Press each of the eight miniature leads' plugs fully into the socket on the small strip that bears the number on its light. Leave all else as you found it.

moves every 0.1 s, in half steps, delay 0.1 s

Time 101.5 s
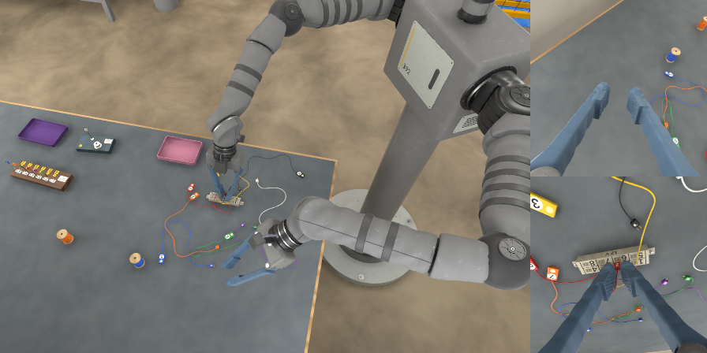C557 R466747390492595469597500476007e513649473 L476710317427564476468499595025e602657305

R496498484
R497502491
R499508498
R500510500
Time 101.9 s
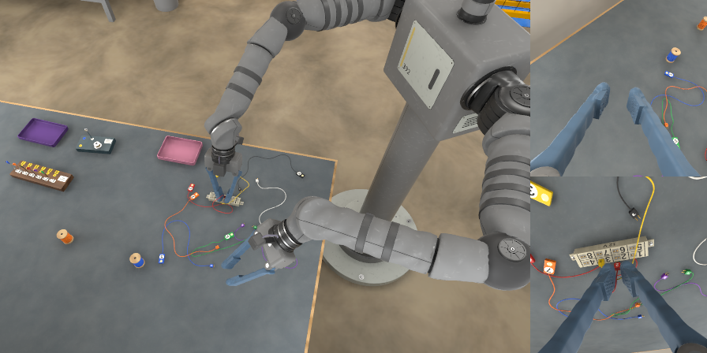C557 R465747388493595469597500476007e513651471 L476711317427564476468499595025e602657305

R500510500
R500508500
R500508500
R502508501
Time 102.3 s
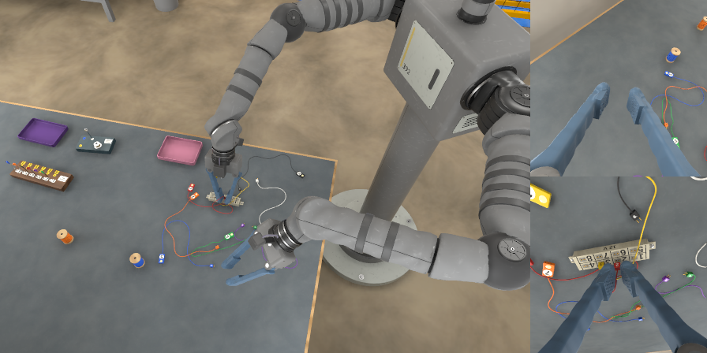C557 R465749388492595469597500476007e513652470 L476710317427564476468499595025e602657305

R502510501
R502512501
hold
R502510501
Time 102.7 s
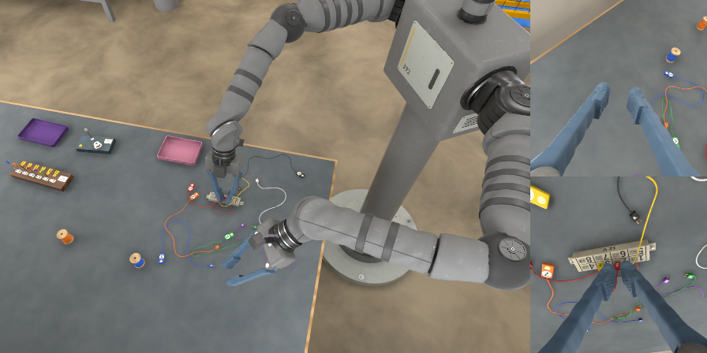C557 R466749388492595469597500476007e513652470 L476710317427564476468499595025e602657305

hold
hold
R502510501
R502512501
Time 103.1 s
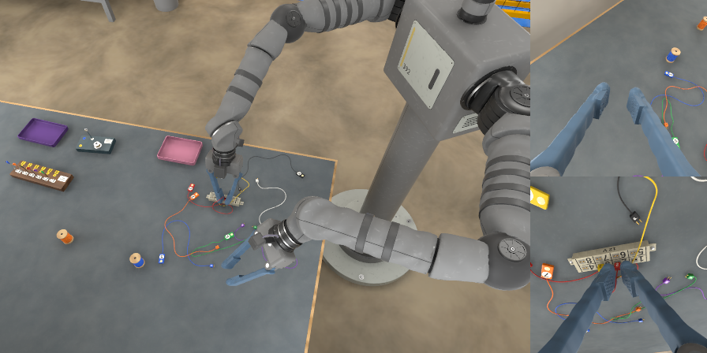C557 R466750388492595469597500476007e513652470 L476710317427564476468499595025e602657305

R502514501
R502514501
R502516501
hold
hold
hold
R502518501
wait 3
